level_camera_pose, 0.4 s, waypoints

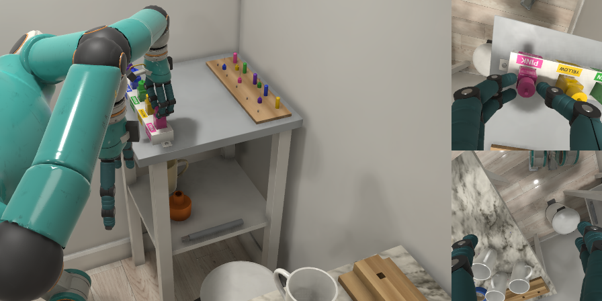R -170 606 691, 0 100 0, 0 0 100, 126, tips 0 -75 146, 12 74 147, -12 74 147. L -156 760 1179, 0 100 0, -56 0 83, 25, tips 0 21 146, 12 -21 147, -12 -21 147. Base. Camera 847, 1 60 80, 100 -2 0
R458652423500600500500500600126t500500500i500500500m500500500 L461690545500600500444500583025t500500500i500500500m500500500 B500500500

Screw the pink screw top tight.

R458651423 L461690544500600500401500514027t500501500i500499500m500499500
